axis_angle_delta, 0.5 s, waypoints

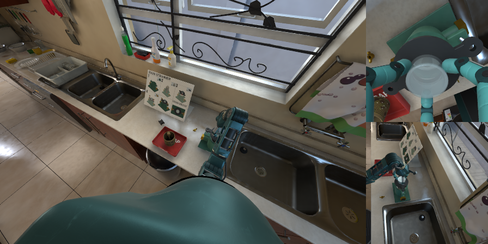R 545 -19 183, 0 -1 -100, -91 -42 0, 50, tips 0 -32 152, 28 16 152, -30 17 152. Base. Camera 99 29 799, 55 24 -80, 40 -92 0

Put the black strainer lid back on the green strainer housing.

position: 0.1 -0.1 -3.1; rotation: 0.97 0.25 0.01 0.5; gripper: 3.5; thumb: 0.0 2.0 -0.7; index: -2.6 -1.3 -1.2; middle: 2.7 -1.6 -1.2
base: 0.0 0.0 0.0
